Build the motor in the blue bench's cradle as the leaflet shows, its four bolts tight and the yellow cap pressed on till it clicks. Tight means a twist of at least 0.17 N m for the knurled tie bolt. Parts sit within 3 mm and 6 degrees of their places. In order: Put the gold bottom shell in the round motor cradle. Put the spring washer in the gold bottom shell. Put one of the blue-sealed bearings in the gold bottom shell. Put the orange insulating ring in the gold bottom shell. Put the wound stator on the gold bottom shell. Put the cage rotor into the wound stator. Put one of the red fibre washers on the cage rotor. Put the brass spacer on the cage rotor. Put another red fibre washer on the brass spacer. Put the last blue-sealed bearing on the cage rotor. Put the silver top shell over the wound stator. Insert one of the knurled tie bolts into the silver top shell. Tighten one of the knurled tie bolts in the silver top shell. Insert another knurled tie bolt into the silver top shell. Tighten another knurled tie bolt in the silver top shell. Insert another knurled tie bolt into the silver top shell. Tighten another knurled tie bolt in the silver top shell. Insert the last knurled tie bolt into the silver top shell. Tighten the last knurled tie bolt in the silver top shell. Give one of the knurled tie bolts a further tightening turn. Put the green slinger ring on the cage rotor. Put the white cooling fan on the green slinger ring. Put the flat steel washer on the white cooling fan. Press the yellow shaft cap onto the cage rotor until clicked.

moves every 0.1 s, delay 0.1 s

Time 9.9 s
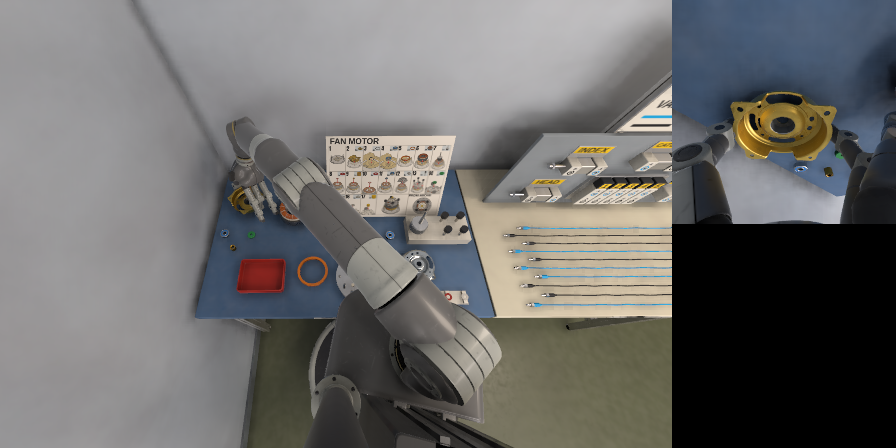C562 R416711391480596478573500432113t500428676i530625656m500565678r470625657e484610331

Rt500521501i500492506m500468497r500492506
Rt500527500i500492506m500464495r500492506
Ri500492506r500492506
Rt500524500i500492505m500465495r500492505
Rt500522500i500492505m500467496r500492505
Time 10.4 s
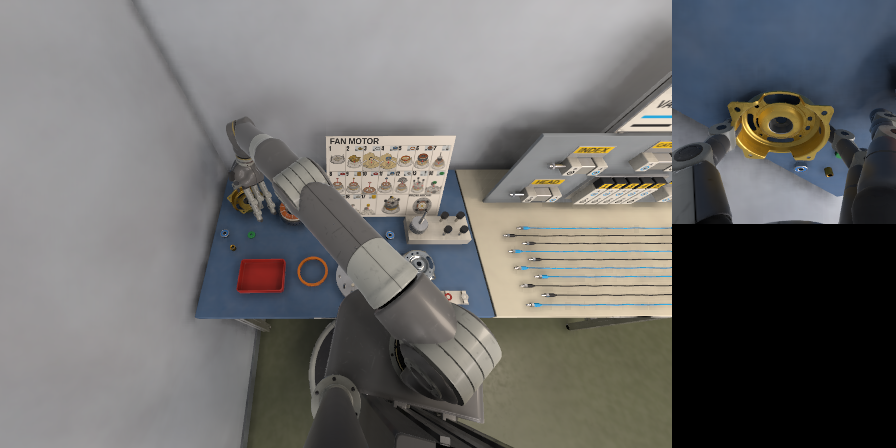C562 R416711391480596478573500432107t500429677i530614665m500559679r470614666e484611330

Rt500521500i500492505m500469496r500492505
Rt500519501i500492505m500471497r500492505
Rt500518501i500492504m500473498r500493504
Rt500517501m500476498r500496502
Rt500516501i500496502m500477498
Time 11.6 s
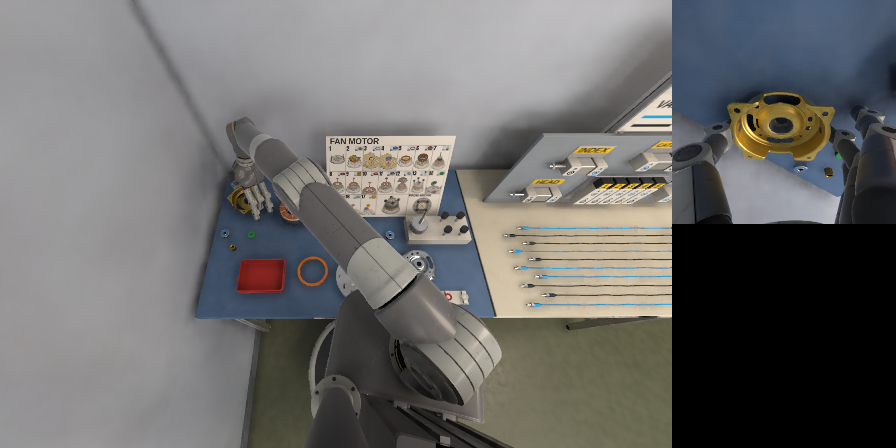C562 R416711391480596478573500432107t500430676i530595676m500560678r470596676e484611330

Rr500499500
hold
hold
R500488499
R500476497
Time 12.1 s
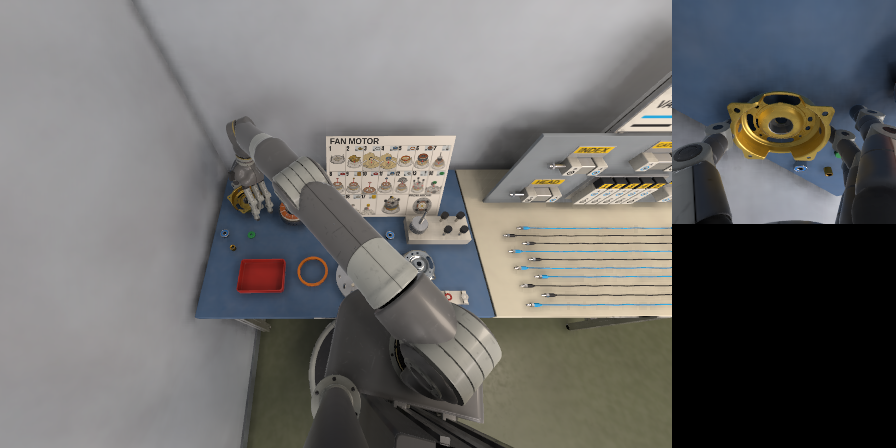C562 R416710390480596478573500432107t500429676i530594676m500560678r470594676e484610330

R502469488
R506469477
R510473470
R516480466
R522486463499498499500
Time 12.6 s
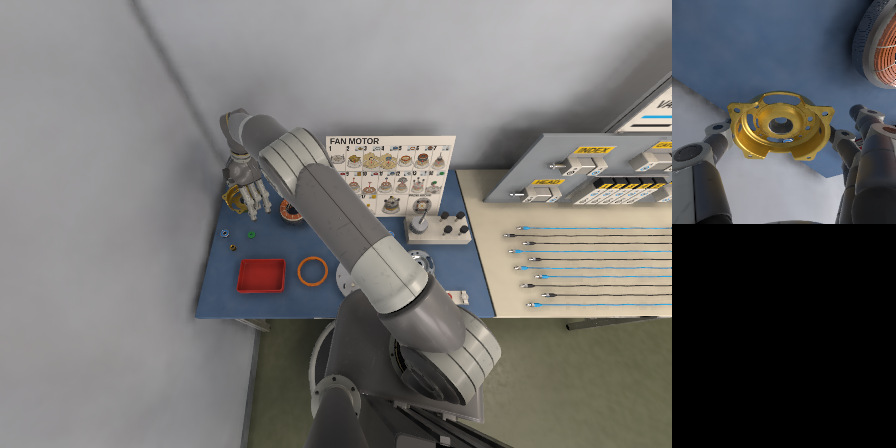C562 R418696382479596479573501431107t500429676i530594676m500560678r470594676e484587325

R528489461499494499500
R532491460500491500500
R535493461499490500500
R537495462499489499500
R538496464499488499500
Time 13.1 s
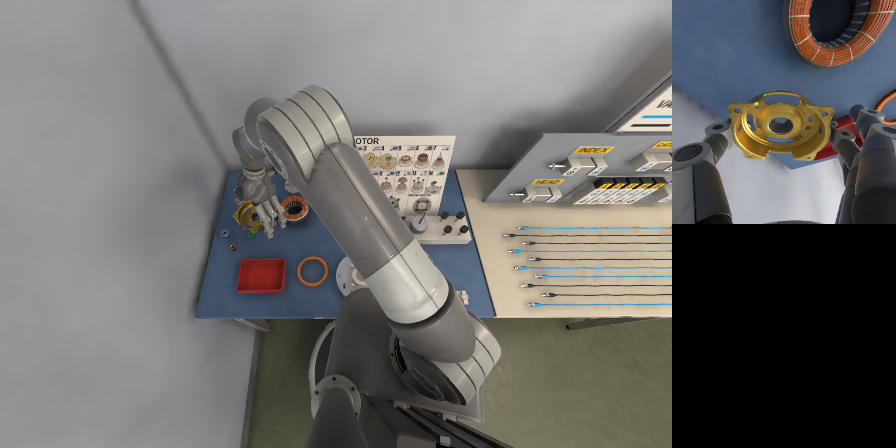C562 R436691359482596477581501442107t500429676i530594676m500560678r470594676e491562315

R539496466499487499500
R541497467499487499500
R542498468499488499500
R542498470499488499500
R543498471499487499500
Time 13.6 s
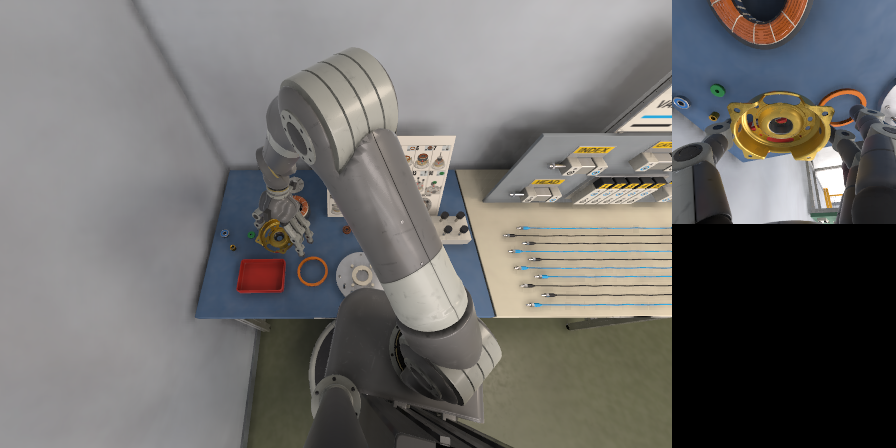C562 R458689340488596473592501462107t500429676i530594676m500560678r470594676e502548308

R544498472499487499500
R545499474499488499500e521485494
R546499475499488499500
R547499476499488499500
R547499478500489499500
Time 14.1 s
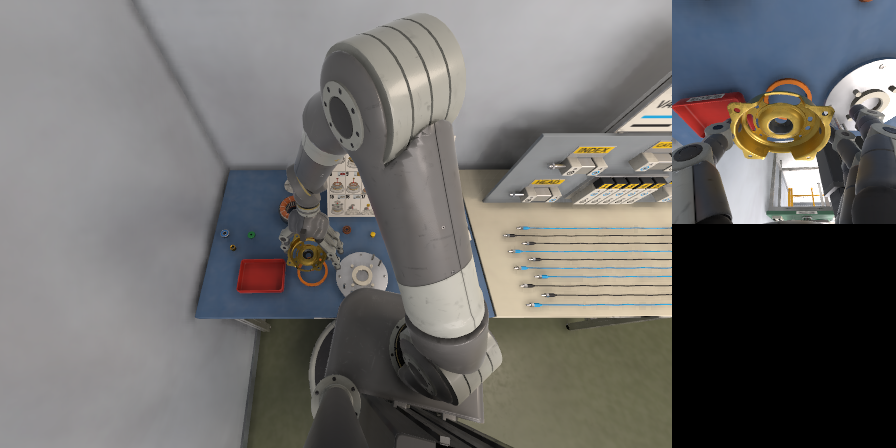C562 R480689327494596471598501482107t500429676i530594676m500560678r470594676e513538304

R548500481500490499500
R549500483499492499500
R550500486499494499500
R548501491
R543501496
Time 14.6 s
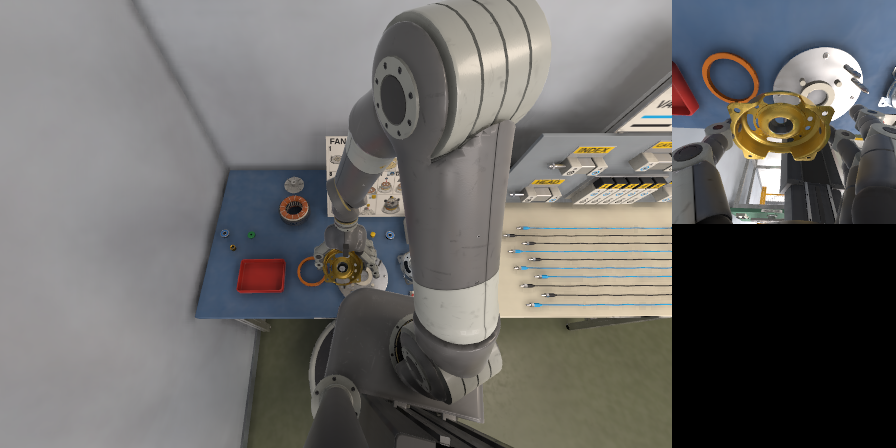C562 R510689316500596471600500500107t500429676i530594676m500560678r470594676e524533300

R532502501
R521503504
R510502503
hold
hold
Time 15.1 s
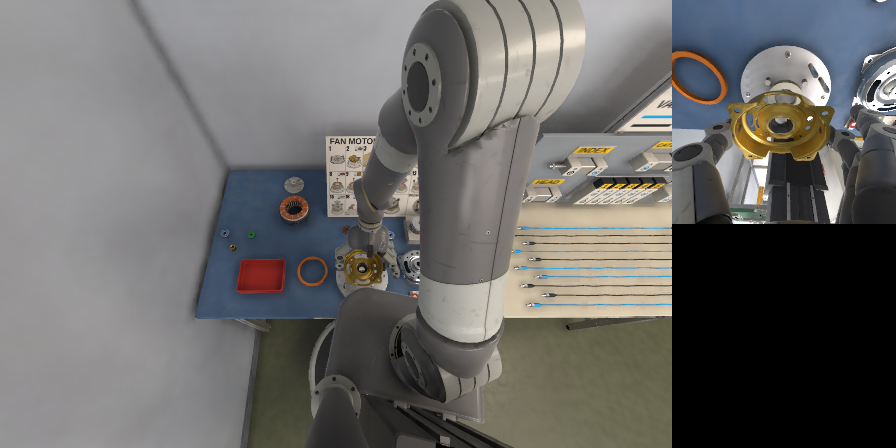C562 R523691316500595470600500500107t500429676i530594676m500560678r470594676e530532302

hold
hold
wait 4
R500500500
R500501500
hold
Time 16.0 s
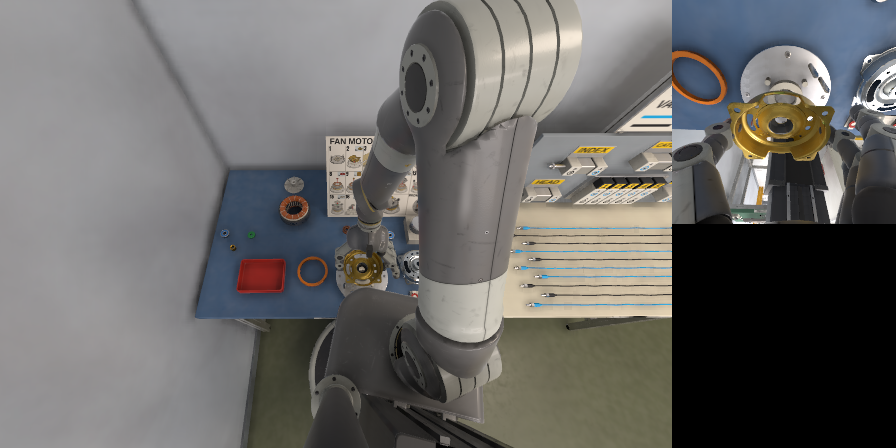C562 R523691317501595470600499500107t500429676i530594676m500560678r470594676e529532302

hold
R501508499
R503518499
R504523500
R503523500499499500500
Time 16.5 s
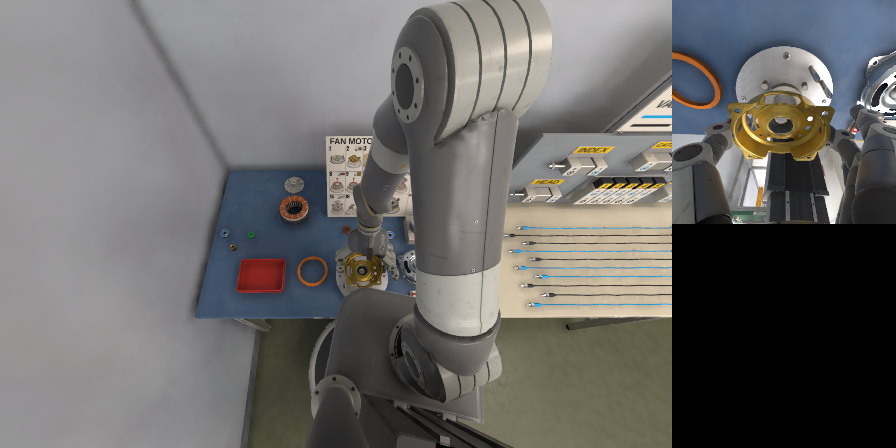C562 R523695316501595470600499500107t500429676i530594676m500560678r470594676e528535307

R502519500
R501514500
R501510500
R500508500
R500506500
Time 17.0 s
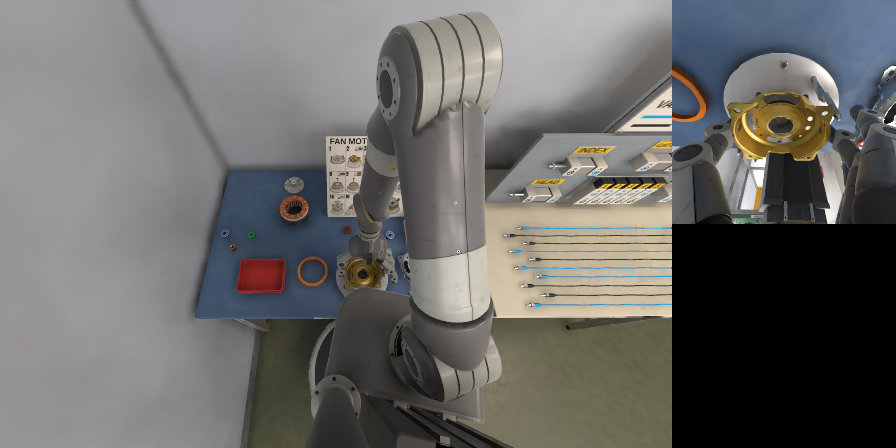C562 R524705316501595469600499501107t500429676i530594676m500560678r470594676e526543316

R500503500
R500501500
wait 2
Rt500513501m500481500
R500501500t500499500m500499500
Rt500498500m500501500
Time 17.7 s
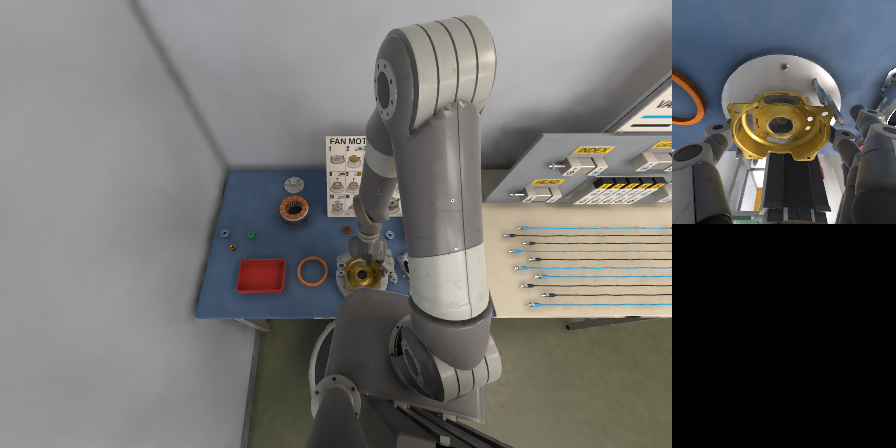C562 R524707316501595469600499501107t500429676i530594676m500560678r470594676e526544318

Rt500497500m500502500
R500501500t500497500m500503500
Rt500493500i500509496m500510500r500509496
Rt500493500i500519490m500513500r500516491
Rt500496500m500510500r500517491
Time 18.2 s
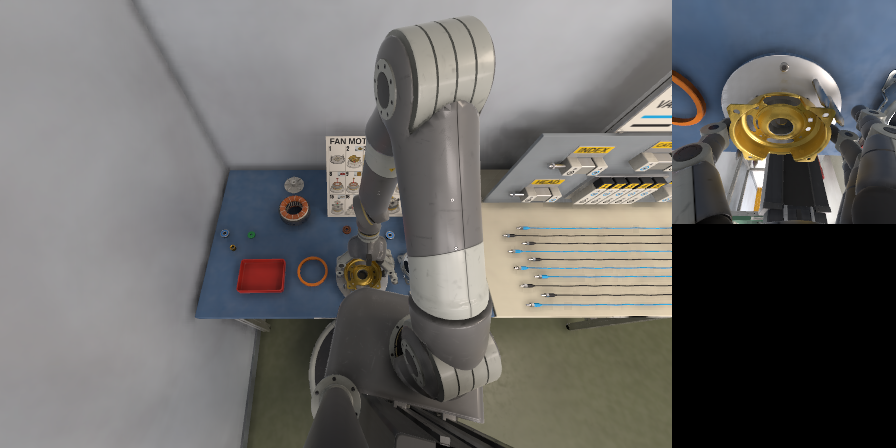C562 R524707316501595469600499501122t500422676i530599674m500568678r470599674e526544318

Rt500501500i500519488m500504500r500516490
Rt500504500i500512491r500513491
Rt500503500i500509492r500511491
Ri500504496
Ri500505496
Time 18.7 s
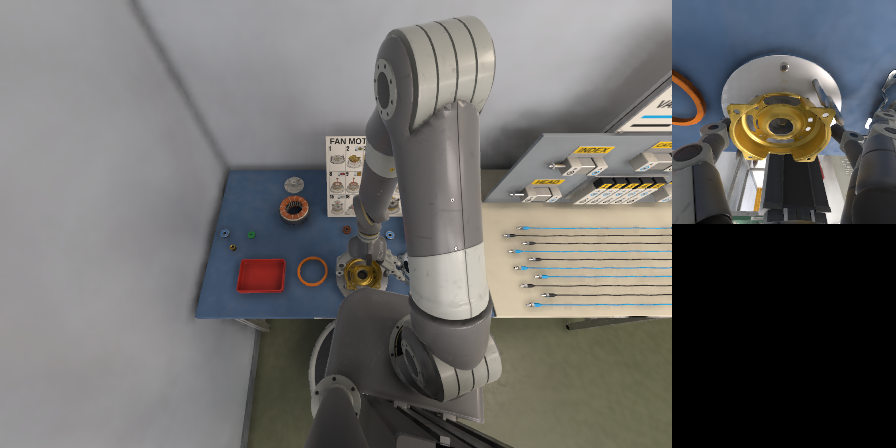C562 R524707316501595469600499501128t500423676i530618662m500574678r470621660e526544318

Ri500508493r500502498
R500496500i500505496
R500488500i500503497
R500484500
R500483499
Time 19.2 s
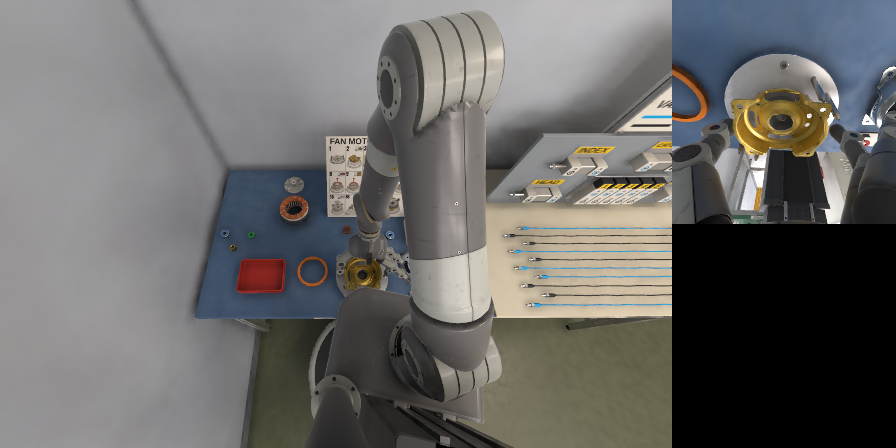C562 R524704316501595470600499501127t500424676i530624657m500574678r470624657e527542316

R500488499
R501495500
R501499500
hold
hold
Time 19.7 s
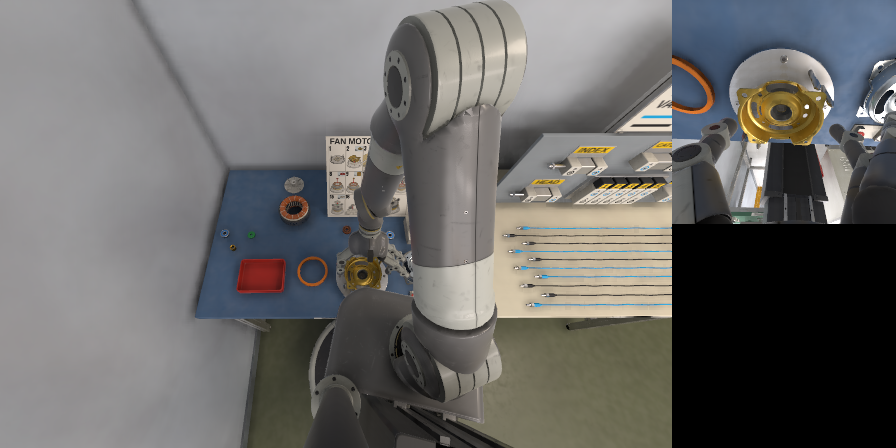C562 R524699316501595469600499501127t500424676i530625657m500574678r470624657e527538311

hold
R503490501501505500500t500508500m500492500
R509481503502510500500t500512500m500488500
R518478506503516500500m500488500
R526481509503521500500t500507500m500488500
R531487512503524500500t500505500m500488500
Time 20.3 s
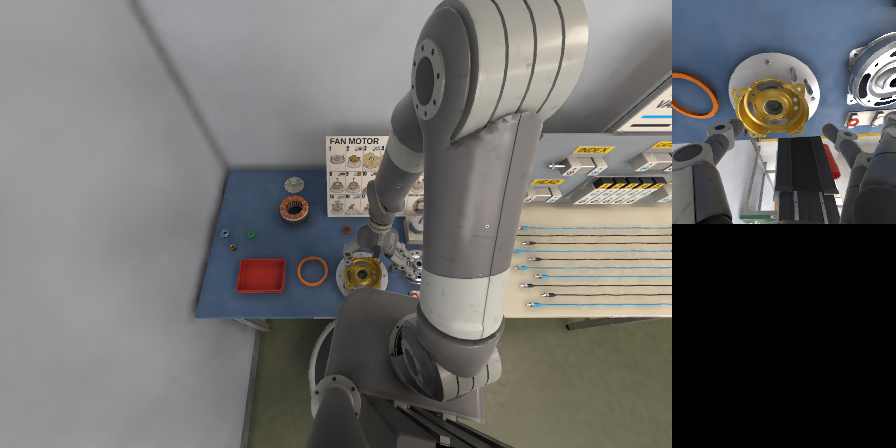C562 R530692318496596473598500482105t500434676i530625657m500563678r470624657e532533305

R533492512503525499500t500505500m500488500
R531497510503524498500t500507500m500488498
R526500509503521498500t500509500m500488492
R518502507502516498500t500510500m500488487
R511503504501511498500t500509500m500488485
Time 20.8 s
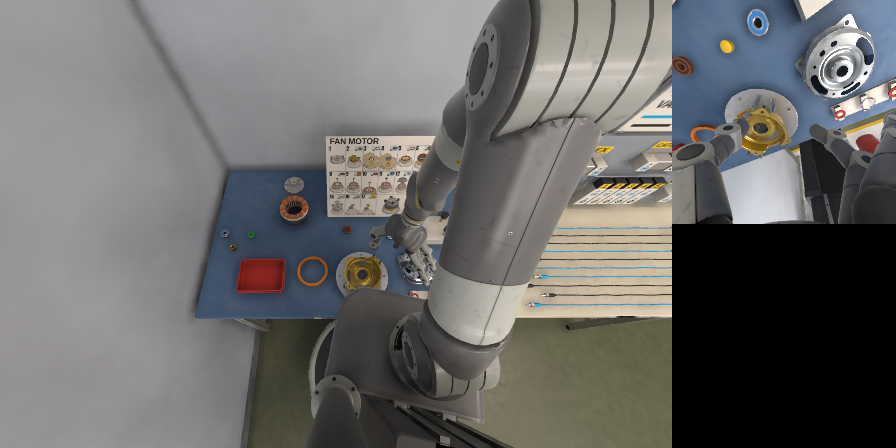C562 R545689324487598483581500442077t500442676i530625657m500542673r470624657e542530301

R505502502501505499500t500509499m500489490
Rt500511491m500490495
Rt500512487m500493499
Rt500512483m500495499
Rt500511489
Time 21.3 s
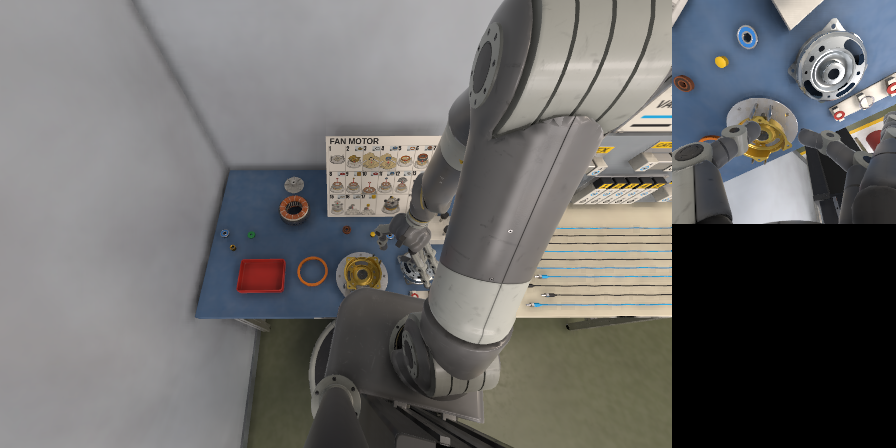C562 R547690325487598484577500436045t500459667i530625657m500527660r470624657e543530301

Rt500508494
Rt500506498
Rt500505500
Rt500495504i500499501m500497499r500499501
Rt500502501i500500501m500500501r500501500
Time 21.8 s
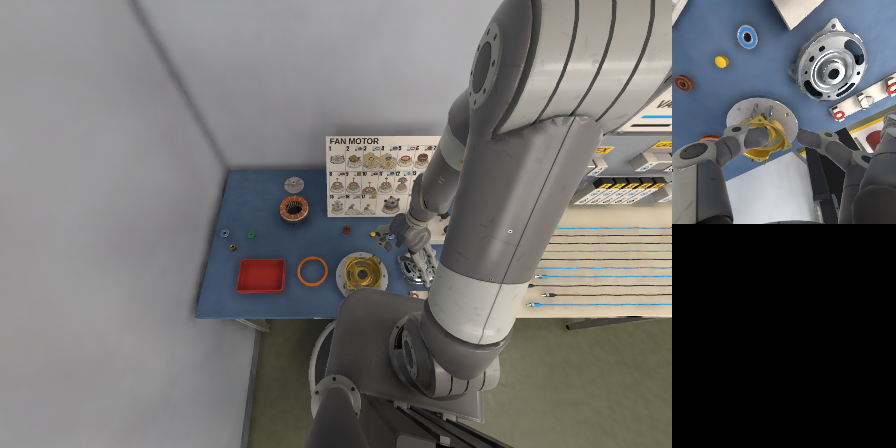C562 R547690325487598484577500436032t500470657i530625657m500525660r470624657e543530301

Rm500501501 B497500500
B487500500
Rm500501500 B473500500
Ri500501499 B459500500
B449500500
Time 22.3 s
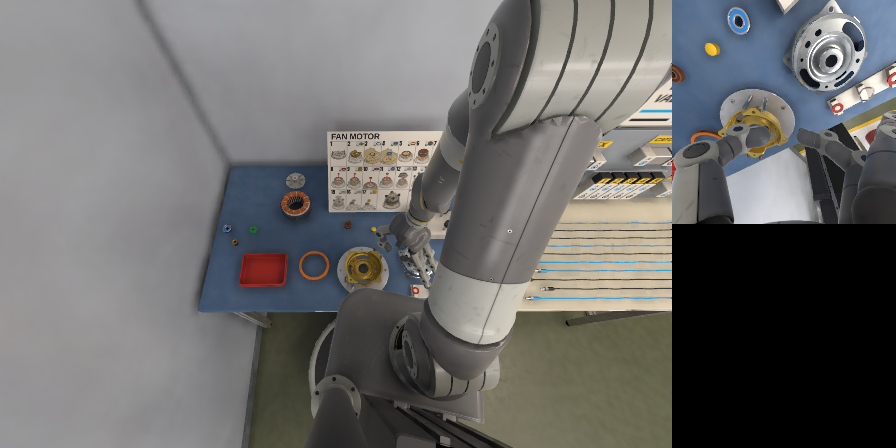C562 R547690325487598484577500437031t500471658i530624658m500526660r470625656e543530303

B444500500
B443500500
B447500500
B455500500
B466500500
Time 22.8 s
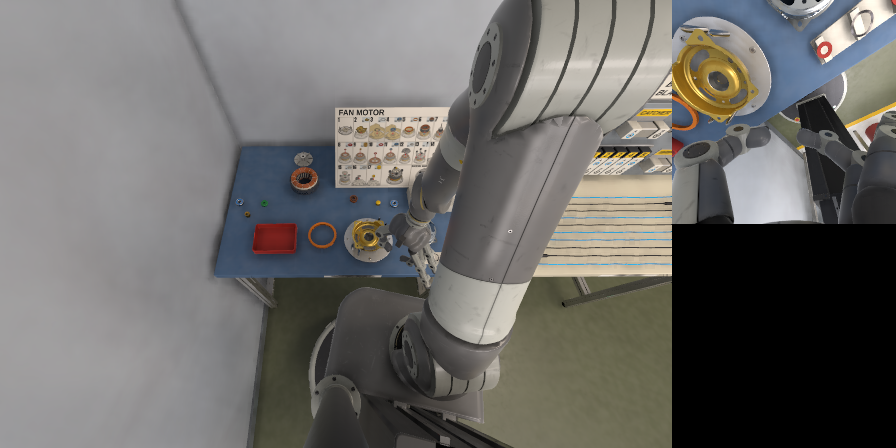C562 R547690325487598485577500436031t500471658i530623658m500526660r470625656e543530302

B480500500
hold
hold
R500501501
hold
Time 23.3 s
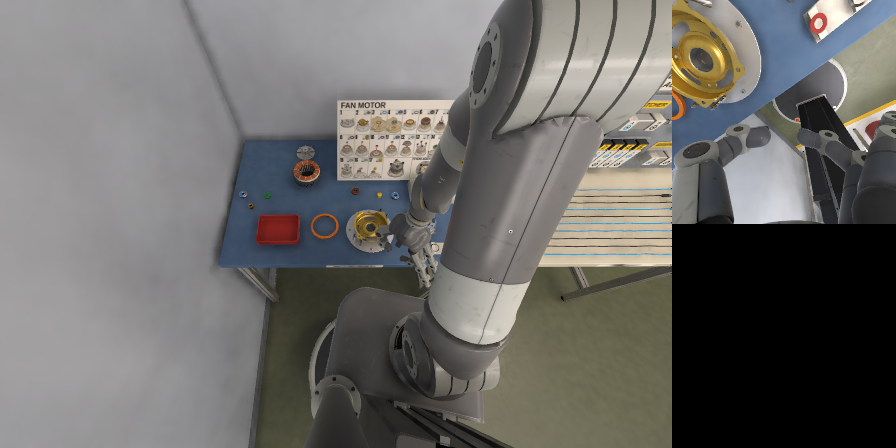C562 R547690325487598485577500436031t500472658i530623658m500526660r470625656e543530301

hold
hold
hold
hold
R505498501501505499500
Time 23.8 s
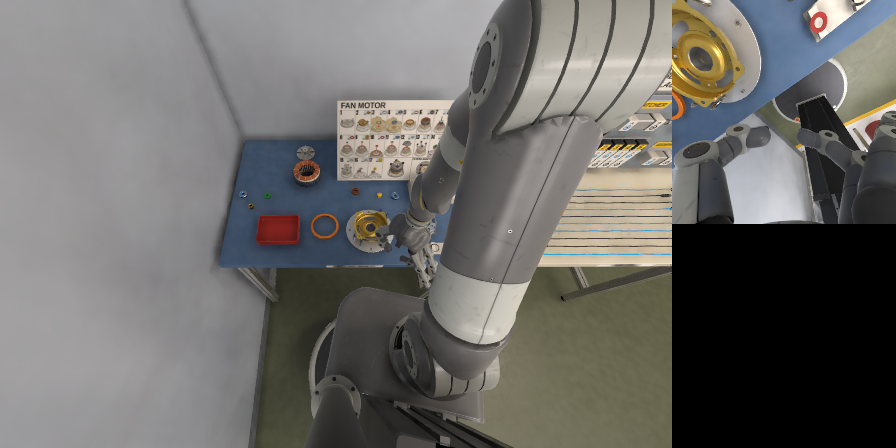C562 R547690325487598484577500436031t500472658i530623658m500526660r470625656e543530301

R510497504501511499500
R517497506502517498500
R523498508502522497500
R527499510502525497500
R530500511502525497500
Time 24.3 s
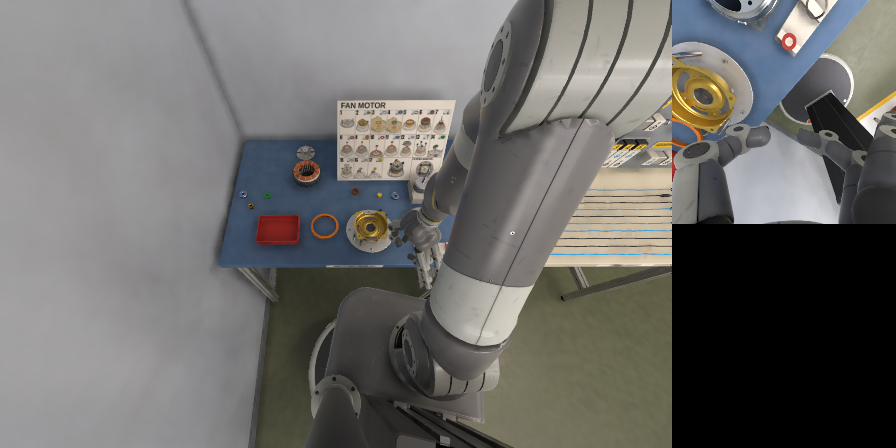C562 R554689328487599490559500419031t500472658i530623658m500526660r470625656e545530300

R533502512502525496500
R533503512502526496500
R533505512501526496500
R533506512500525495500
R532508513500525495500
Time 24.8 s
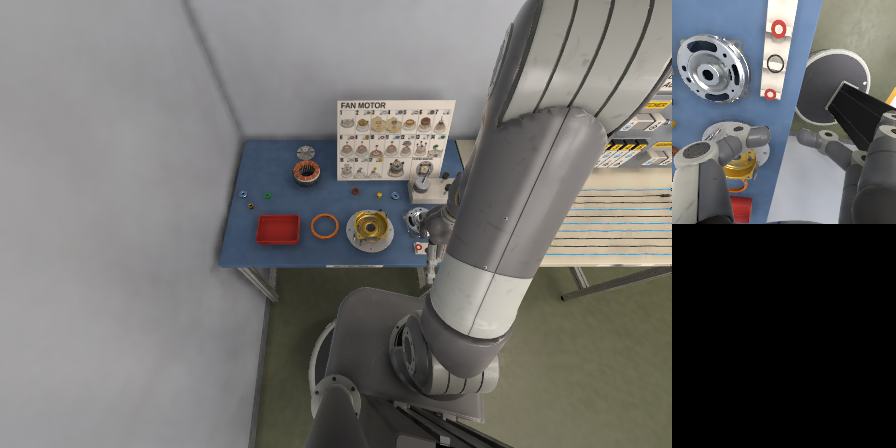C562 R574691335491600499509500400031t500472658i530623658m500526660r470625656e549532305

R529511512500525495500
R526514510500524496500
R522517508500521496500
R515517505500515497500
R508514503500509498500
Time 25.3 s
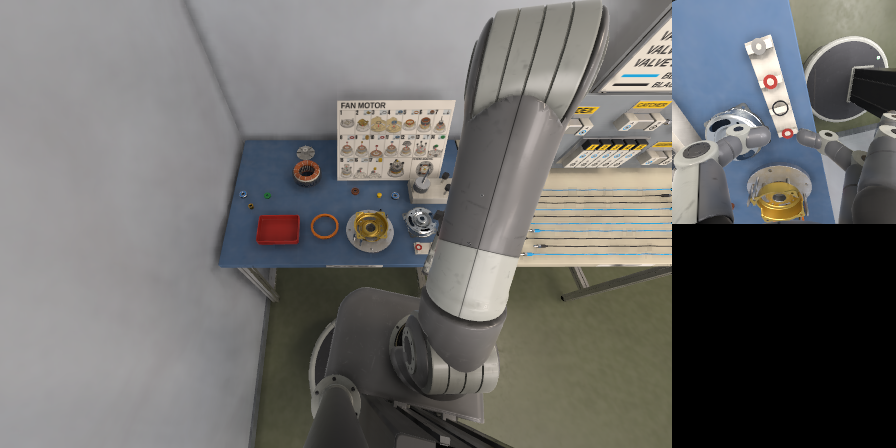C562 R588698341498600500465500406031t500472658i530623658m500526660r470625656e549540316

R504508502500504499500
R501502501500501499500
hold
hold
hold
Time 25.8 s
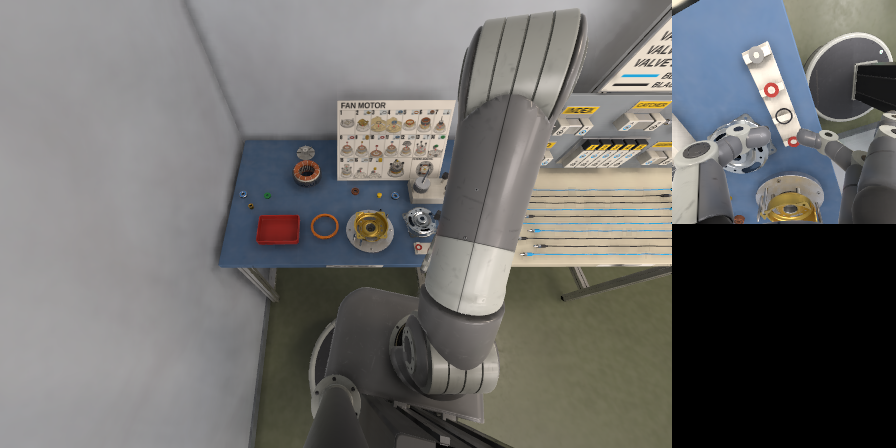C562 R590701341500600500460500409031t500472658i530623658m500526660r470625656e550544321

hold
hold
R499510499
R499520500
R500525500
R499524500
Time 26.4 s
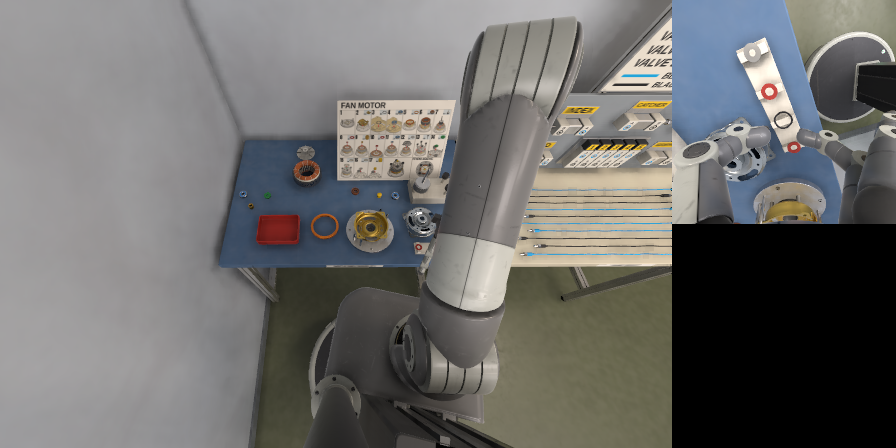C562 R589707341500600500460500409031t500472658i530623658m500526660r470625656e552546323

R499519499
R500511500
R500505500
hold
hold
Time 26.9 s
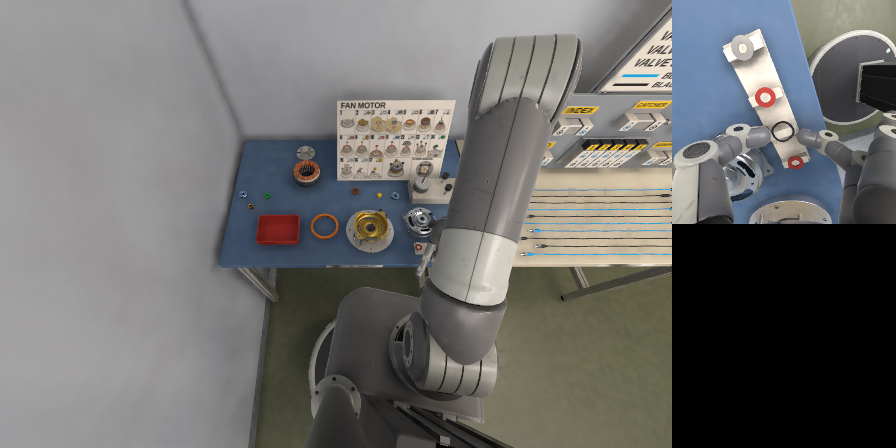C562 R589714341500600500460500408031t500472658i530623658m500526660r470625656e558552328

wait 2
Rt500505500m500495500
hold
Rm500495500
Rt500503500m500496500
Rt500499499i500501499m500498499r500499501
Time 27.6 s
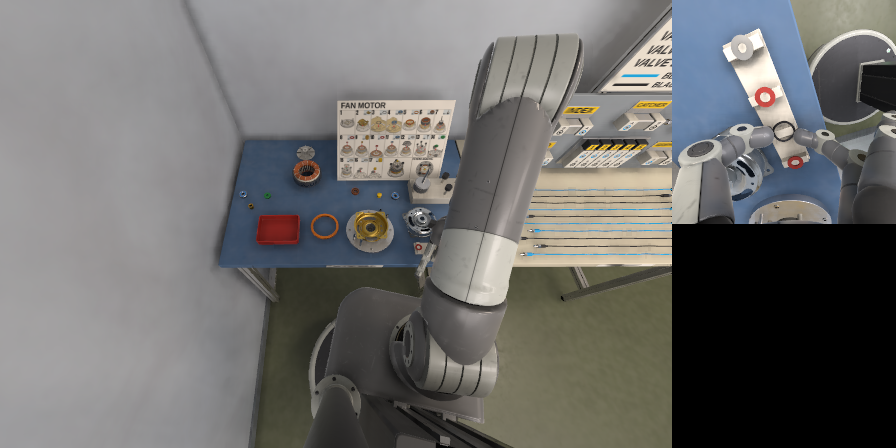C562 R589714341500600500460500408023t500475658i530623658m500522661r470625656e559552328

Rt500501498i500499500m500495497r500497503
Rt500503497i500495504m500492496r500493506
Ri500492506r500492507
Rt500505498i500493505m500492497r500492506
Ri500495503r500492506
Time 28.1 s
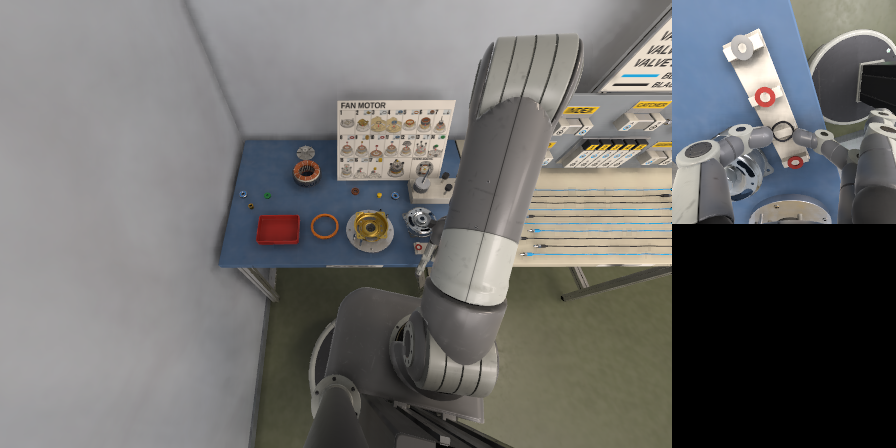C562 R589714341500600500460500408023t500474658i530612667m500521660r470618663e559552328

R500501500i500499501r500492506
Rr500492505
R500501500i500503498r500492505
hold
Rr500494503
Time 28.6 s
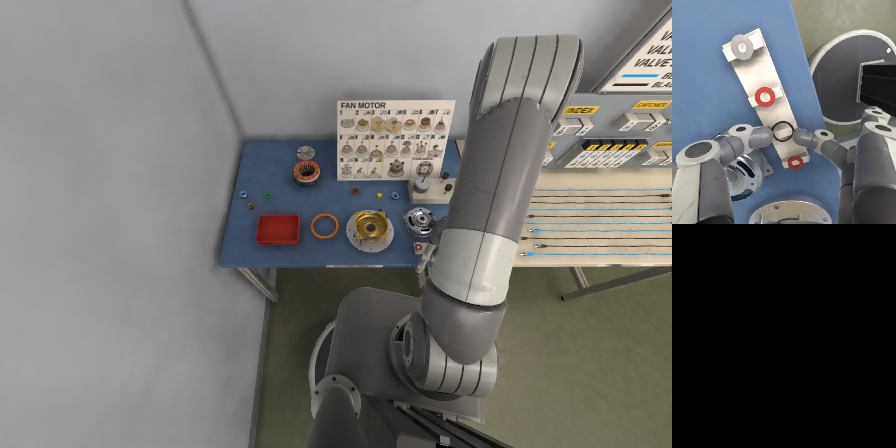C562 R589714341500600500460500408023t500474658i530608670m500521660r470606671e559552328

hold
Ri500501499r500495503
Rr500495502
hold
hold
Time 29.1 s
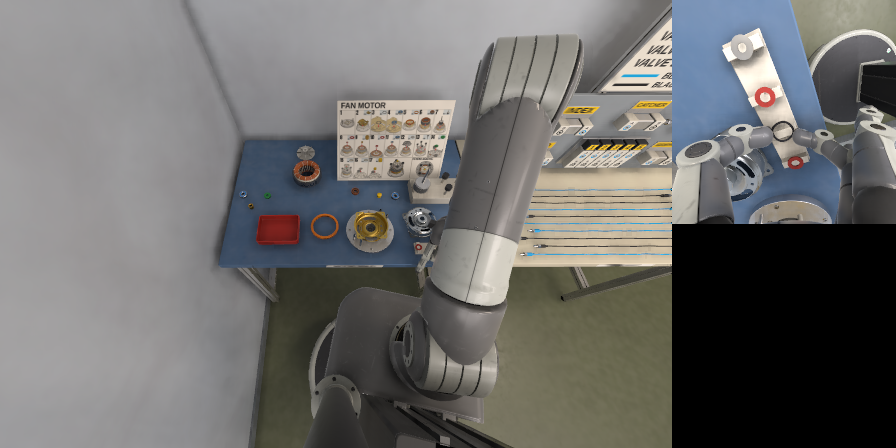C562 R589714341500600500460500408023t500474658i530604673m500521660r470598675e559552328

R498490501500499500500r500497501e494493494
R493479503500498500500
R480473506500494500500
R466473510500490500500
R457479514499489500500
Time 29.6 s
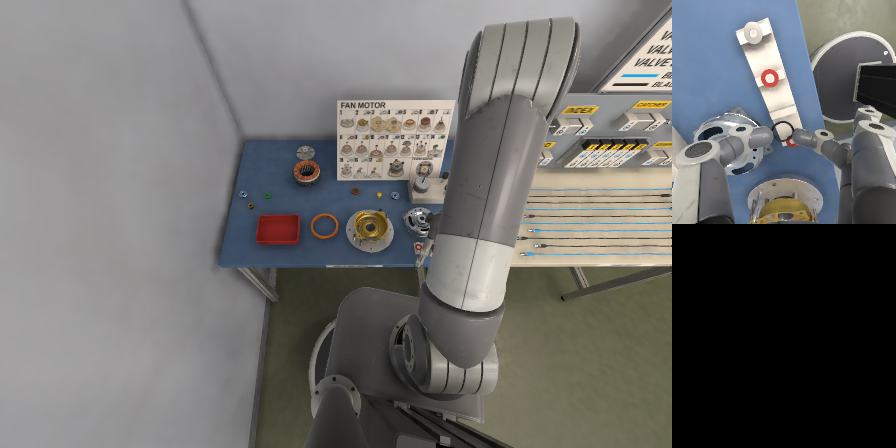C562 R583705343500600501466500406023t500474658i530603674m500521660r470595676e551546323

R453485515499488500500
R451490516500488500500
R451493516500489500500
R451495516500489500500
R450497516500489500500
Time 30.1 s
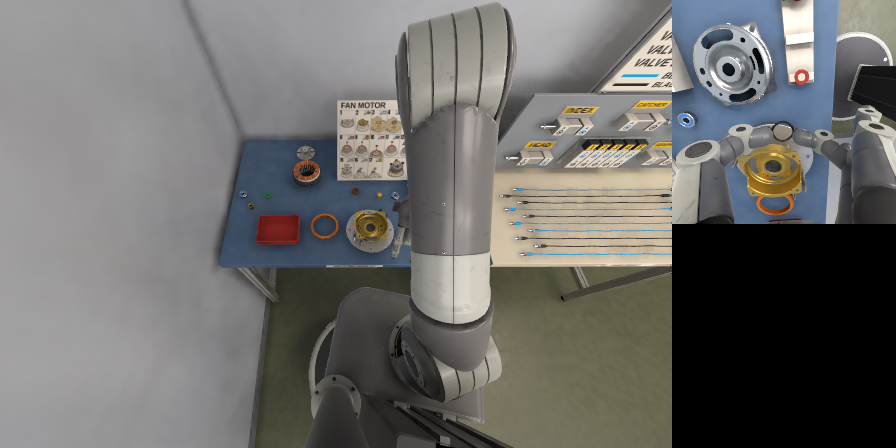C562 R557698352500600500487500401023t500474658i530603674m500521660r470595676e530541316

R453500515500489501500
R457501514500488501500e481504497
R467502511500490500500e487504499
R478503508500493500500e491504500
R489502503
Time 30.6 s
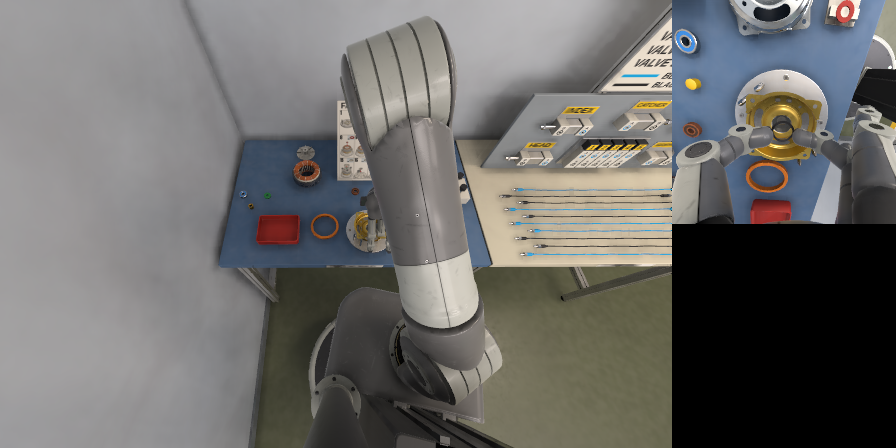C562 R535698359501600500507500400023t500474658i530603674m500521660r470595676e517543313

R497500501
hold
hold
hold
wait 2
R500509499
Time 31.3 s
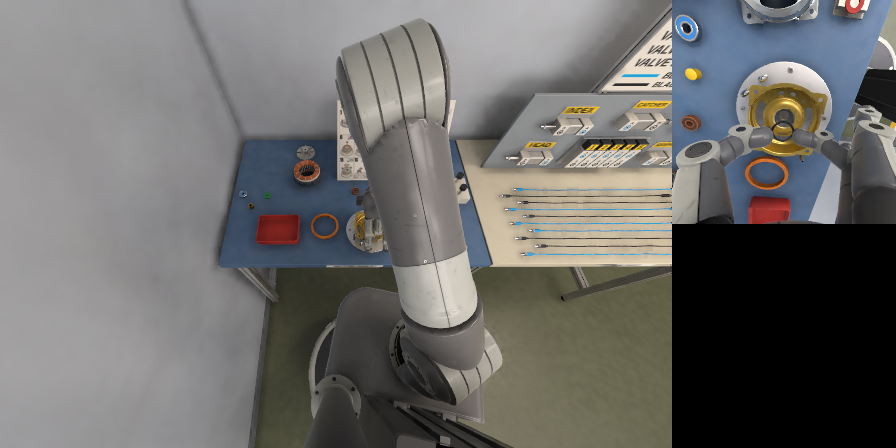C562 R533698359500600500509500400023t500474658i530603674m500521660r470595676e515544313

R499517499
R499520499
R499519499
R500514498
R500508500
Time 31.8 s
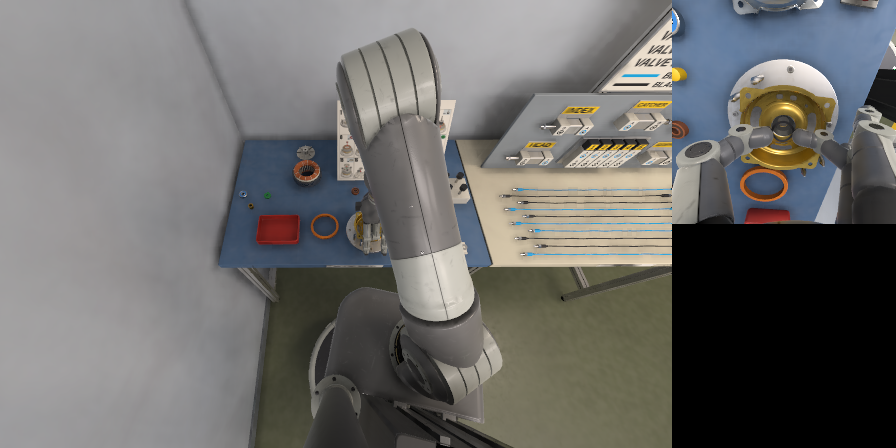C562 R532707359500600500509499400023t500474658i530603674m500521660r470595676e516549319

R500503500
hold
hold
R500500500
Rt500504498i500504498m500494497
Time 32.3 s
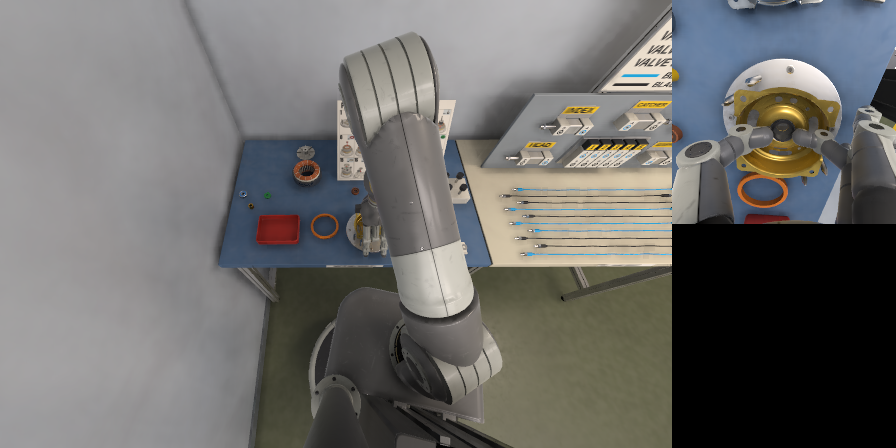C562 R532709359500600500509500400023t500474658i530603674m500521660r470595676e516550320

Rt500501499i500502499m500498499
Rt500499500i500499500m500501500
Rt500498500i500498501m500502500
Rt500497500m500504500
Rt500498500i500502499m500504500r500506497
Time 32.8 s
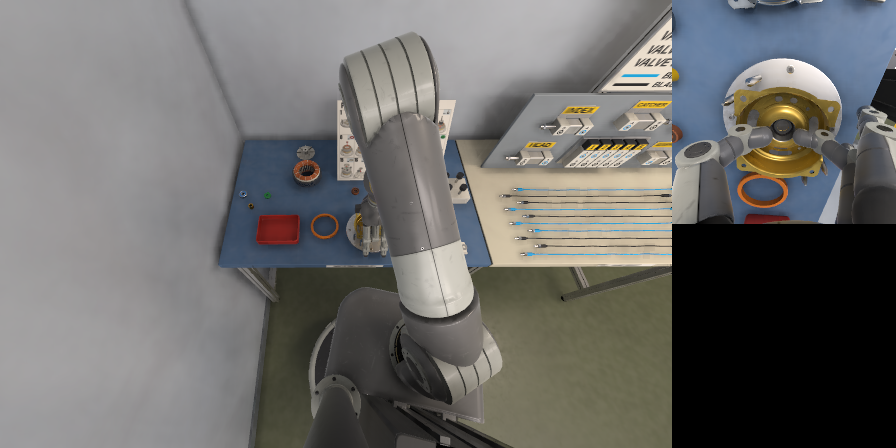C562 R532709359500600500509500400024t500474658i530602674m500521660r470595676e516550320

Ri500502499
Ri500503499
R500499500i500511493r500512493
R500492500i500510493r500512493
R500486500t500501500i500511492r500514492
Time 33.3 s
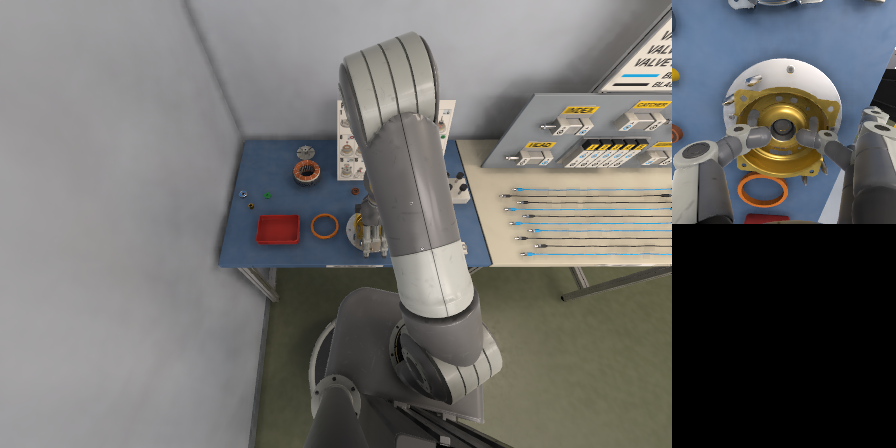C562 R532709359500600500509500400030t500472658i530607671m500525660r470602672e516550320

R500483500i500510492r500513492
R500485499i500509492r500511492
R500491500i500505496r500507494
Ri500505496r500505496
Ri500505496
